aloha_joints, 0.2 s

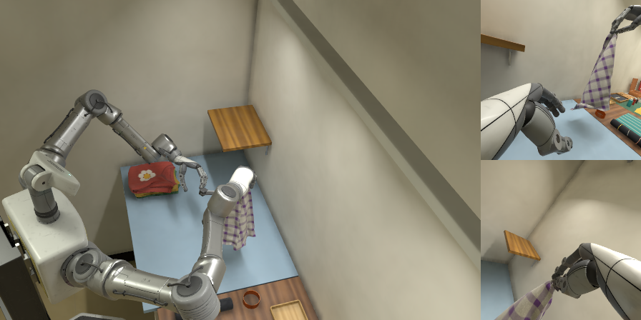R joints 119 90 -111 126 44 -26 74, 654 -233 1276, 48 22 -85, 77 36 53, 0, tips 20 55 130, 28 62 137, 5 49 131, -11 51 131. L joints 96 56 -126 99 53 31 90, 648 68 1003, -34 -70 -63, -81 55 -18, 49, tips 13 -18 134, 25 -84 136, 7 -84 135, -11 -84 132. Torso joints 716. Base. Camera -132 -1042 2435, 50 54 -68, 77 -63 7
[1.673, 0.978, -2.200, 1.730, 0.921, 0.543, 1.568, 0.47, 0.013, -0.018, 0.134, 0.025, -0.084, 0.136, 0.007, -0.084, 0.135, -0.011, -0.084, 0.132, 2.081, 1.578, -1.939, 2.197, 0.776, -0.446, 1.294, 0.00, 0.020, 0.055, 0.130, 0.028, 0.062, 0.137, 0.005, 0.049, 0.131, -0.011, 0.051, 0.131, 0.716, 0.000, 0.000, 0.000]

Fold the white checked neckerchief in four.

[1.673, 0.978, -2.201, 1.730, 0.921, 0.543, 1.568, 0.47, 0.013, -0.018, 0.134, 0.025, -0.084, 0.136, 0.007, -0.084, 0.135, -0.011, -0.084, 0.132, 2.128, 1.577, -1.989, 2.172, 0.899, -0.355, 1.156, 0.00, 0.022, 0.076, 0.118, 0.021, 0.039, 0.126, 0.006, 0.048, 0.130, -0.011, 0.051, 0.131, 0.716, 0.000, 0.000, 0.000]
